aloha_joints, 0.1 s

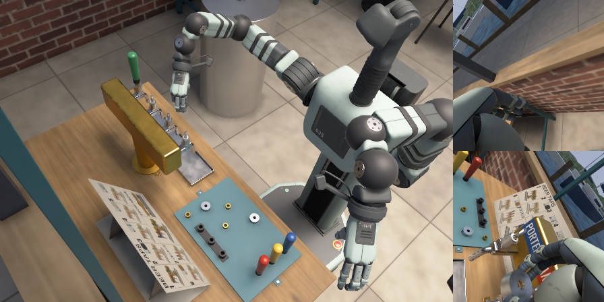R joints 152 89 55 100 78 -27 -113, 415 -405 287, 6 7 -100, 72 69 9, 29, tips 13 18 104, 20 60 105, 5 60 105, -8 36 47. L joints 166 4 16 71 73 -48 -13, 498 301 542, 1 0 -100, -66 -75 -1, 81, tips 13 10 103, 18 -89 104, 3 -89 105, -11 -90 102. Torso joints 690. Base. Camera 862 337 1237, -39 -43 -81, -80 60 7
[2.890, 0.072, 0.283, 1.240, 1.271, -0.832, -0.223, 1.00, 0.013, 0.010, 0.103, 0.018, -0.089, 0.104, 0.003, -0.089, 0.105, -0.011, -0.090, 0.102, 2.650, 1.557, 0.959, 1.751, 1.364, -0.466, -1.969, 0.36, 0.013, 0.018, 0.104, 0.020, 0.060, 0.105, 0.005, 0.060, 0.105, -0.008, 0.036, 0.047, 0.690, 0.000, 0.000, 0.000]

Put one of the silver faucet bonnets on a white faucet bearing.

[2.891, 0.073, 0.283, 1.240, 1.271, -0.832, -0.224, 1.00, 0.013, 0.010, 0.103, 0.018, -0.089, 0.104, 0.003, -0.089, 0.105, -0.011, -0.090, 0.102, 2.604, 1.422, 0.913, 1.477, 1.346, -0.551, -2.114, 0.18, 0.014, 0.026, 0.103, 0.019, 0.057, 0.104, 0.005, 0.057, 0.104, -0.008, 0.036, 0.047, 0.690, 0.000, 0.000, 0.000]
